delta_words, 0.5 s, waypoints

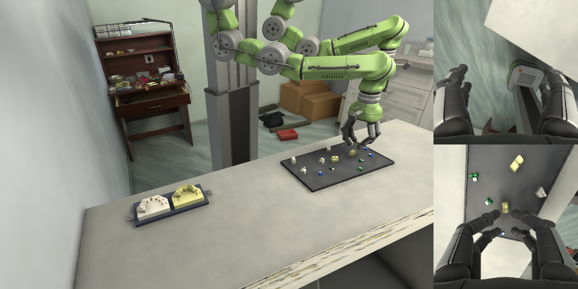R 455 446 722, 0 100 0, -61 0 79, 17, tips 18 -17 147, 18 17 147, -18 17 147, -18 -17 147. L 662 383 1010, 0 100 0, -66 0 -75, 126, tips 18 74 147, 18 -74 147, -18 -74 147, -18 74 147. Base. Camera 504, -4 50 86, 100 7 0

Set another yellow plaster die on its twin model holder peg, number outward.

R down 32 near 2 tipaway 0 close 1t500500500i500500500m500499501r500500500 L right 0 tipaway 0 B500500500
